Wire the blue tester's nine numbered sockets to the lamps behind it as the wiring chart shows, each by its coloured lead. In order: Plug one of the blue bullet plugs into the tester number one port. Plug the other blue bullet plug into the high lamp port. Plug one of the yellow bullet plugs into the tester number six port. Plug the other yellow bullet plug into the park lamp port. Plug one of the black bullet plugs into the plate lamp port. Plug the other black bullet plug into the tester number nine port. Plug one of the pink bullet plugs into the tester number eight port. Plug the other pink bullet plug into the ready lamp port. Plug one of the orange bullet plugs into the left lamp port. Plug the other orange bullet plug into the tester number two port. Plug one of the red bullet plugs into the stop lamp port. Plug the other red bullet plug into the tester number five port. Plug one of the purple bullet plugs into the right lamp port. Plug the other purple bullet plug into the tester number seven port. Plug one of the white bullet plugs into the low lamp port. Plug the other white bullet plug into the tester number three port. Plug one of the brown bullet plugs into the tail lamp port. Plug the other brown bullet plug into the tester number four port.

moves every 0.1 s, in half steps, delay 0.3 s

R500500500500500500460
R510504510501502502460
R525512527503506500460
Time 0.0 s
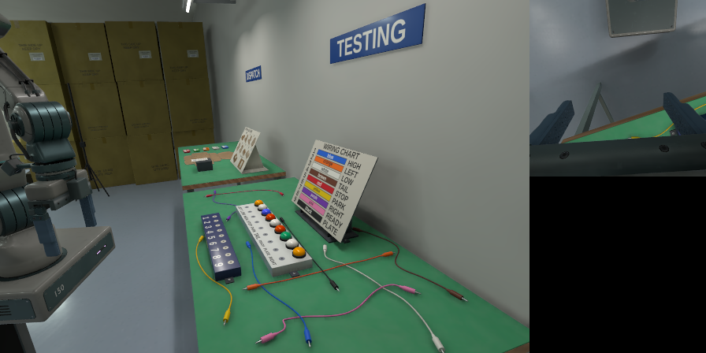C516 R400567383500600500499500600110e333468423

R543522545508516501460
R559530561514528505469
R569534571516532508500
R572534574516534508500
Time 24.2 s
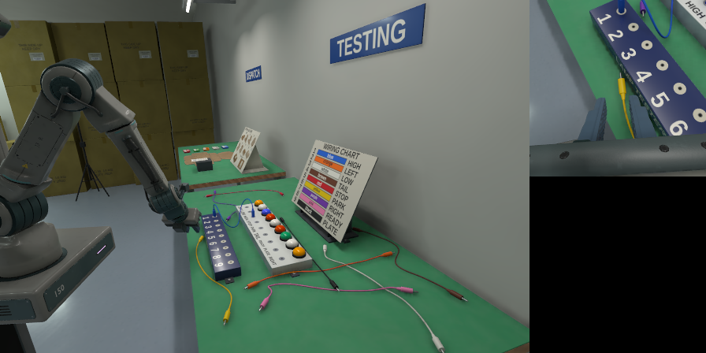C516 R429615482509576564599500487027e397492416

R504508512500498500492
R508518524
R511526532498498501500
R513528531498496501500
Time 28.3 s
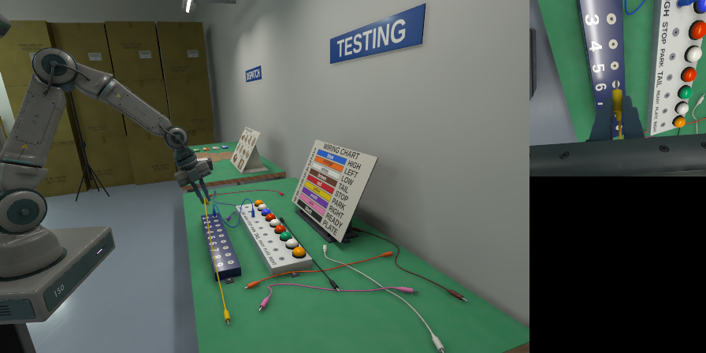C516 R448587480535593491588471537010e360480463

R526528481465490493500
R521534487465490493500
R515540494464490494500
R510544497464490494500
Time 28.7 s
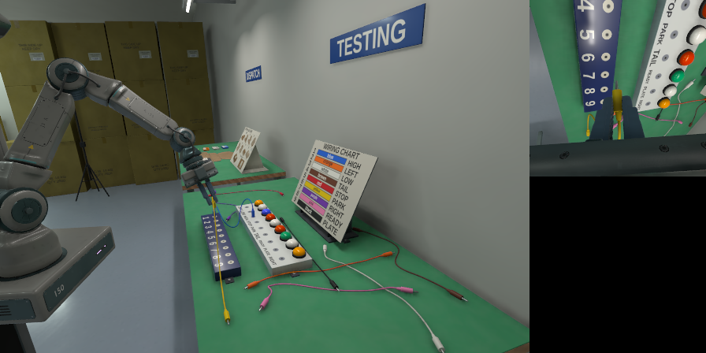C516 R454590474541586471584478550010e361488475

R507546500465492496500
R504544502468492496500
R502542506472494499500
R501538504477496499500
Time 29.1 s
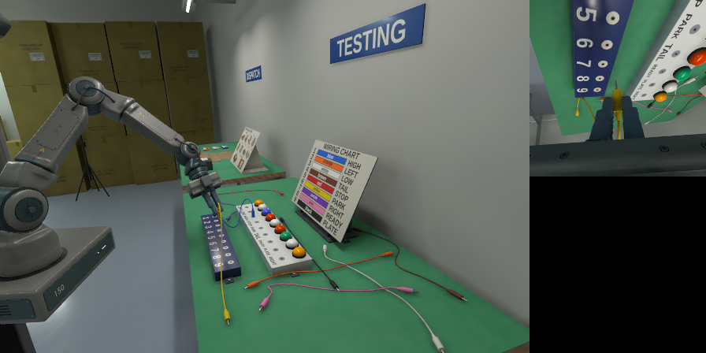C516 R457598473546576454579488559010e361502492

R501534502484496499500
R500530500
R500518500
R500506500500500500500
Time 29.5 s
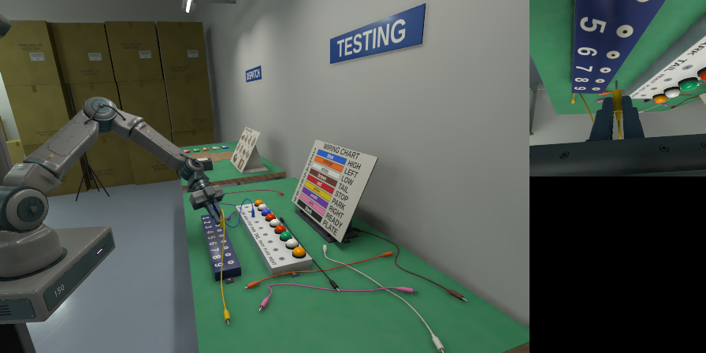C516 R457607474549565442577499564010e360515502

hold
hold
R499510498
R498518497501500502500
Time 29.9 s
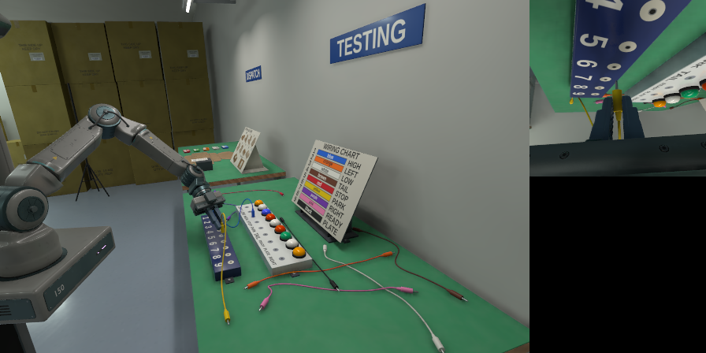C516 R457610474550564441576500565010e360517503

R499520498
R500518500
R500520500
R500522500
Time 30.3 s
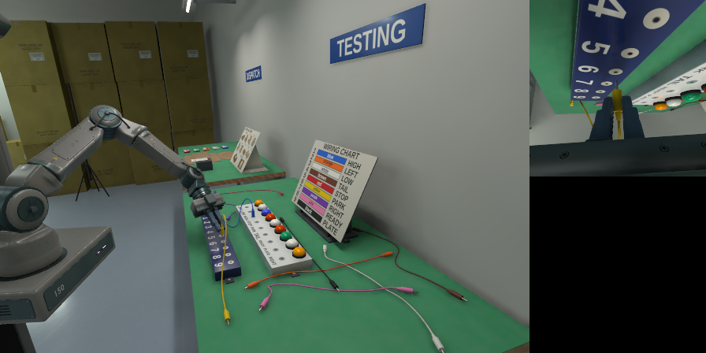C516 R457613474549565442576500565010e361519504

R500528500
R498534501501500502500
R500540500502500503500
R498544501505500506500
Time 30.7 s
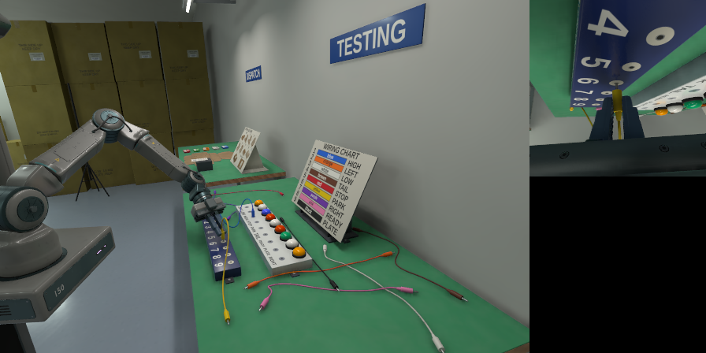C516 R457616474550564441576500565010e362522505

R500548500
R500544500
R498544501508500507500
hold
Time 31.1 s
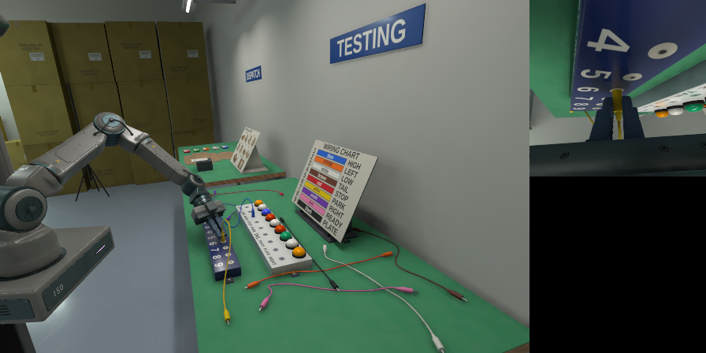C516 R457618474550563441577500564010e362525506

hold
hold
R500532500506498508500
R500520500505498506500
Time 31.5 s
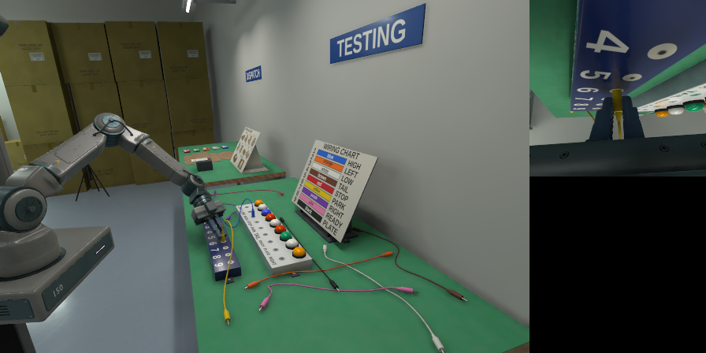C516 R457618474550563441577499564010e362525507

R500508500
R500498500504500505500
R499496498
hold
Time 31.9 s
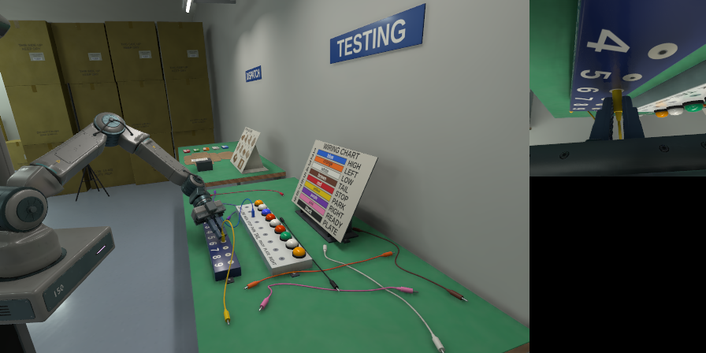C516 R457618474550564441576500565010e362524506

hold
hold
R498496501
R498496501498500501517
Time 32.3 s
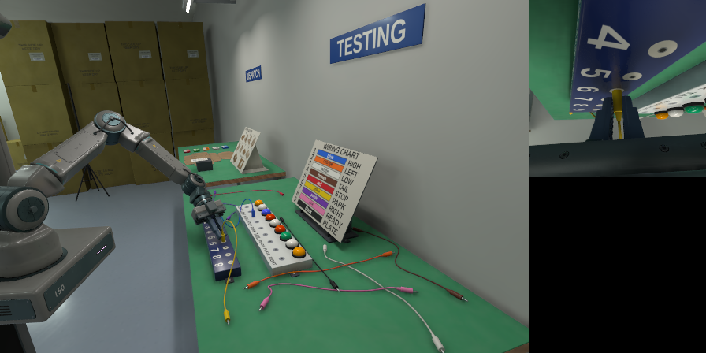C516 R457618474549565442576500565010e362523505

hold
R498498501500500500500
hold
R498500501
R488486514
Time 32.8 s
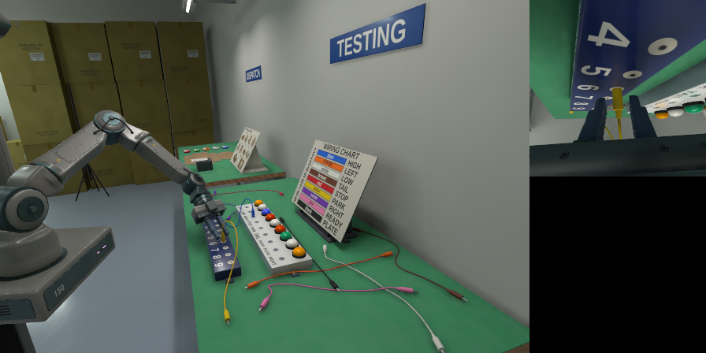C516 R457618474549565442576500565027e362522505

R477466527e478470491
R466440538500502500500
R462420540503504500500
R468410521504508502500
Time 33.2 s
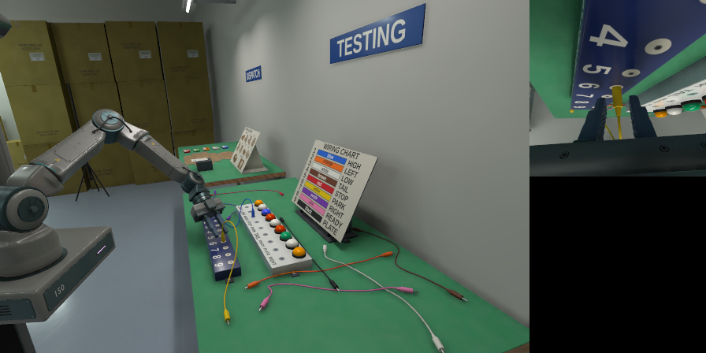C516 R455614477549565442576500565027e360520505

R480412490504510502500
R503438446505512504500
R518466410507514502500
R528486393505514504500
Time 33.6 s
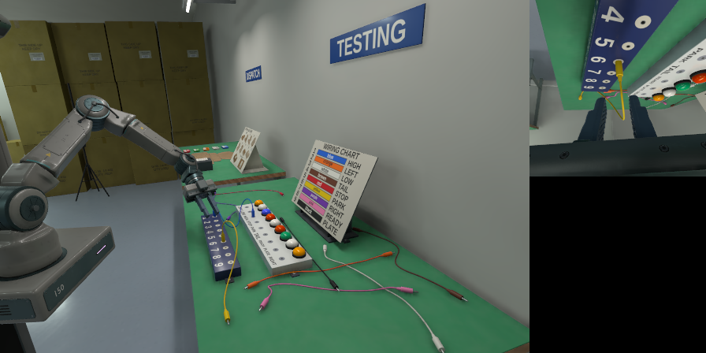C516 R448596481546567441579499561027e353506498

R528494390504512502500
R529500391504512502500
R531500390504512502500
R531500390505512504500
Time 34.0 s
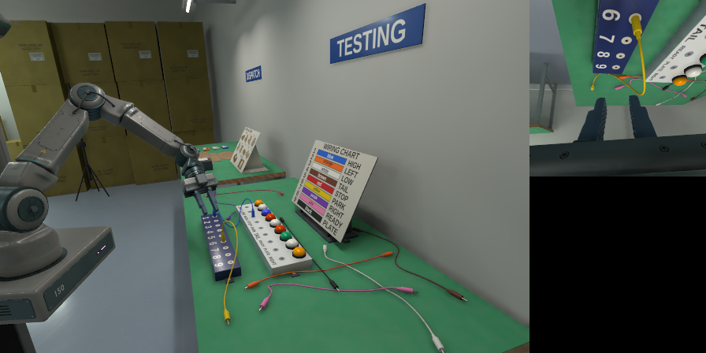C516 R454592458538570440585499552027e360499490

R531500393507512502500
R529504394504514502500
R528510393504514502500
R527522395504512502500
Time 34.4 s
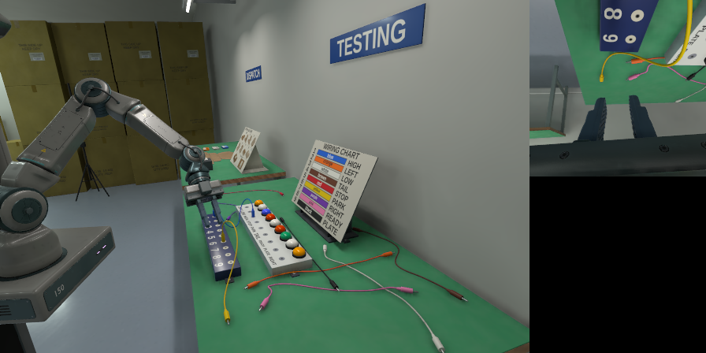C516 R460592437532573440589498545027e371497481

R527536398504512502500
R525552405502514503500
R520562413502514503500
R516568427503512500500
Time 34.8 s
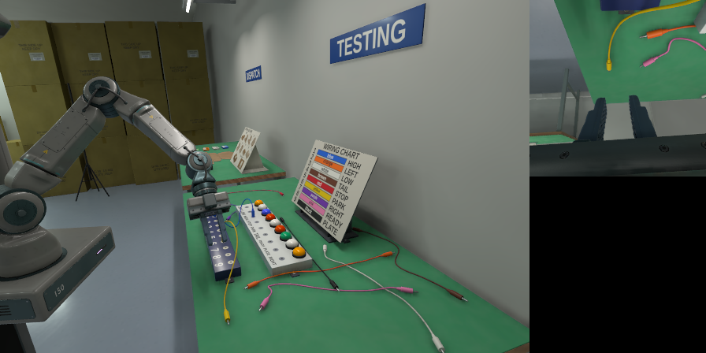C516 R466598412523576439594499535027e385499473

R510568443503510500500
R506556458501506502500
R504542472
R502522486500502500500
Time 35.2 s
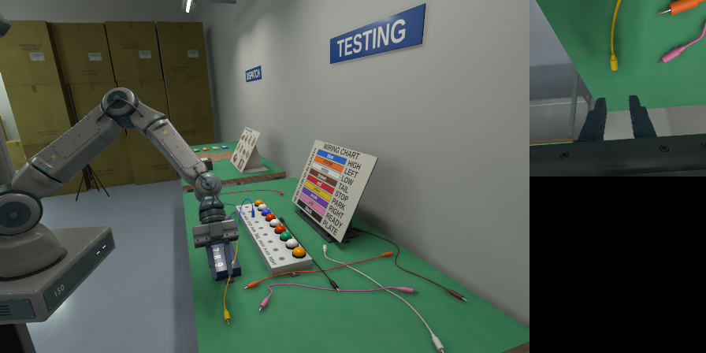C516 R469610399517577438596500527027e400509467

hold
hold
hold
R499516498502498499500
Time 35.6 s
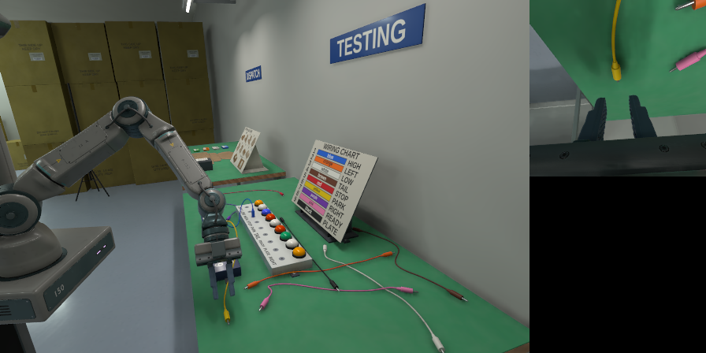C516 R470616395516577438597500525027e404513465

R500532497
R501540494500496500500
R502540496499496498500
R499534498
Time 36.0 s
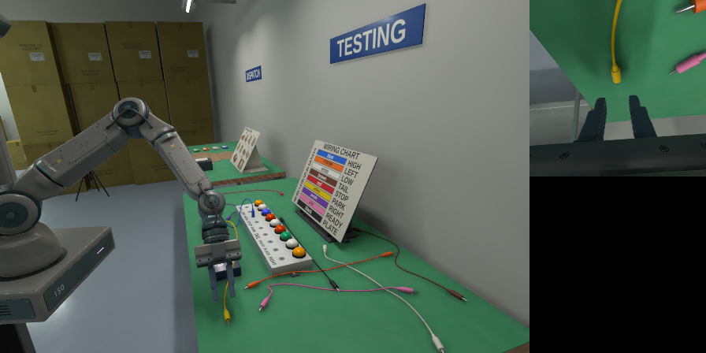C516 R470619395517577439597500526027e405515465

R500528500
R500520500
R500514497
R500508500
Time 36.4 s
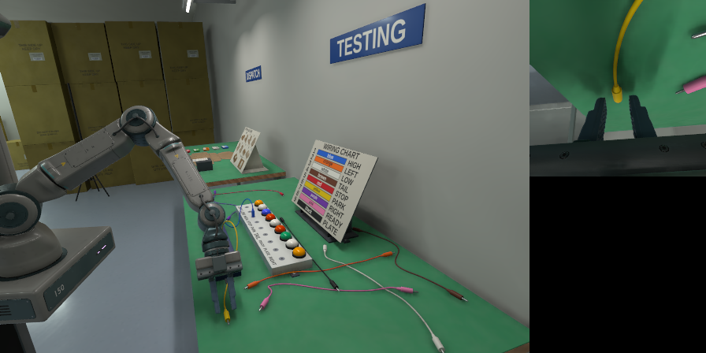C516 R470627394518577439596499528027e408521467

hold
R500502500502500499473
hold
hold
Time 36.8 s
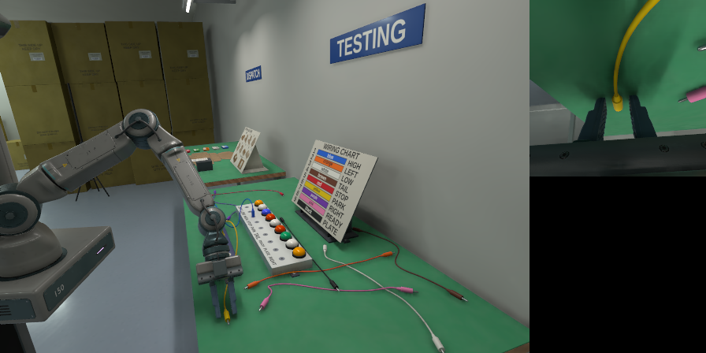C516 R470629394518577439596499528027e409522467

hold
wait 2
R502482506501500502500
R505460514504500502500e484458482
R504432522512500503500e474422455
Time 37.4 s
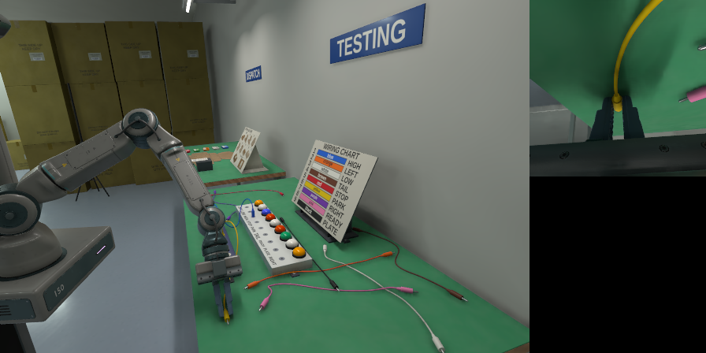C516 R470628394518577439596499527010e409522467

R503416528522500509500e468402429
R505406534528500511500
R508404544531498512500
R511408559534498512500
